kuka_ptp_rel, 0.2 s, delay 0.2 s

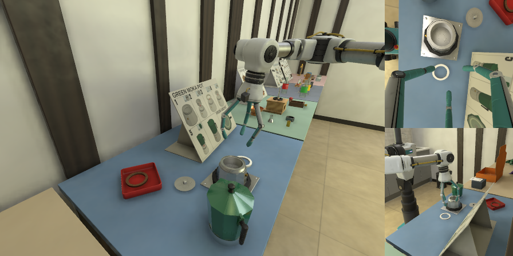R joints 100 49 -94 107 -92 84 -94, 518 -148 117, 11 3 -99, 88 -47 8, 83, tips 0 -48 199, 42 24 200, -41 24 200. Torso joints 286. Camera 373 439 419, 46 -78 -41, -86 -51 0

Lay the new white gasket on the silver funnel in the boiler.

PTP_REL {A1 -1.66, A2 -0.10, A3 -0.48, A4 -0.35, A5 -1.33, A6 -1.33, A7 -0.04}
